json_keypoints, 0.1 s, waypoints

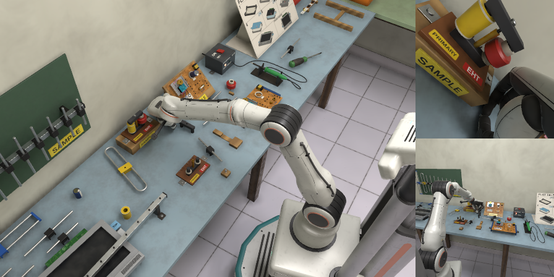R 720 -262 0, -17 -32 -93, 88 -47 0, 0, tips 25 57 154, 26 78 155, 9 64 89, -15 61 80, -31 59 73. Base. Camera 248 737 1257, 18 -60 -78, -96 -29 1
{"arm": {"points": [740.2, -223.3, 112.2, 711.3, -257.6, 0.4, 729.0, -267.0, 0.5], "thumb": [24.7, 56.6, 153.6], "index": [26.2, 78.1, 155.1], "middle": [9.2, 64.3, 89.4], "ring": [-14.8, 60.7, 79.9], "little": [-31.5, 59.4, 72.9]}, "base": [0.0, 0.0, 0.000]}

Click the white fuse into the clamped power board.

{"arm": {"points": [724.3, -219.9, 110.9, 696.7, -240.1, -4.5, 712.7, -252.1, -4.5], "thumb": [25.8, 60.6, 151.6], "index": [27.3, 74.1, 154.0], "middle": [9.2, 64.3, 89.1], "ring": [-15.1, 61.0, 79.3], "little": [-30.9, 59.4, 73.0]}, "base": [0.2, 0.1, 0.001]}
